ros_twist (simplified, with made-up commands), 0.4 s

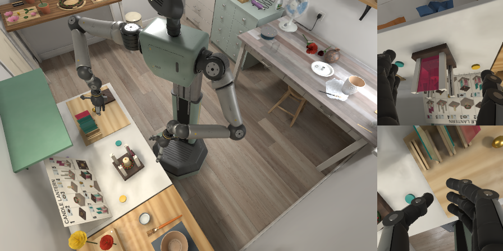R 344 -419 992, 21 -9 -97, -80 -59 -11, 20, tips 0 -20 145, 23 18 147, 0 18 147, -23 18 146. L 402 46 970, 35 -37 -86, 76 65 4, 126, tips 0 76 145, 23 -74 147, 0 -74 147, -23 -74 147. Base. Camera 819 434 2105, -49 -21 -84, -44 90 3

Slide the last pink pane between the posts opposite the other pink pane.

right_twist: {linear: {x: 0.044, y: -0.246, z: -0.033}, angular: {x: -0.08, y: 0.20, z: 0.73}}
right_gripper: {position: 0.020}
right_thumb: {thumb_x: 0.000, thumb_y: 0.000, thumb_z: 0.000}
right_index: {index_x: 0.000, index_y: 0.000, index_z: 0.000}
right_middle: {middle_x: 0.000, middle_y: 0.000, middle_z: 0.000}
right_ring: {ring_x: 0.000, ring_y: 0.000, ring_z: 0.000}
left_twist: {linear: {x: 0.000, y: 0.000, z: 0.000}, angular: {x: 0.00, y: 0.00, z: 0.00}}
left_gripper: {position: 0.126}
left_thumb: {thumb_x: 0.000, thumb_y: 0.000, thumb_z: 0.000}
left_index: {index_x: 0.000, index_y: 0.000, index_z: 0.000}
left_middle: {middle_x: 0.000, middle_y: 0.000, middle_z: 0.000}
left_ring: {ring_x: 0.000, ring_y: 0.000, ring_z: 0.000}
cmd_vel: {linear: {x: 0.000, y: 0.000}, angular: {z: 0.000}}
